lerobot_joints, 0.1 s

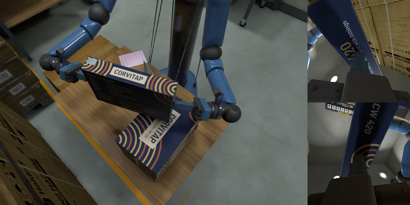R joints 3 41 45 90 -105 62, 617 -28 1055, -20 98 2, -89 -17 -42, 0. L joints 43 11 85 102 -99 66, 510 318 1046, 52 -83 18, 67 53 52, 0. Torso joints 695. Base. Camera 850 471 1694, -40 -31 -86, -59 80 -1
{"right_j1.pos": 3.0, "right_j2.pos": 41.2, "right_j3.pos": 45.2, "right_j4.pos": 90.0, "right_j5.pos": -104.6, "right_j6.pos": 61.9, "right_grip.pos": 0, "left_j1.pos": 42.6, "left_j2.pos": 10.9, "left_j3.pos": 85.1, "left_j4.pos": 101.8, "left_j5.pos": -99.3, "left_j6.pos": 65.8, "left_grip.pos": 0, "t1.pos": 694.6, "forward.pos": 0.0, "left.pos": 0.0, "turn_left.pos": 0.0}

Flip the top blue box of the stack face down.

{"right_j1.pos": 3.4, "right_j2.pos": 42.2, "right_j3.pos": 44.3, "right_j4.pos": 88.6, "right_j5.pos": -107.4, "right_j6.pos": 52.3, "right_grip.pos": 0, "left_j1.pos": 40.2, "left_j2.pos": 13.9, "left_j3.pos": 81.0, "left_j4.pos": 102.7, "left_j5.pos": -102.2, "left_j6.pos": 56.1, "left_grip.pos": 0, "t1.pos": 694.8, "forward.pos": 0.0, "left.pos": -0.1, "turn_left.pos": 0.0}
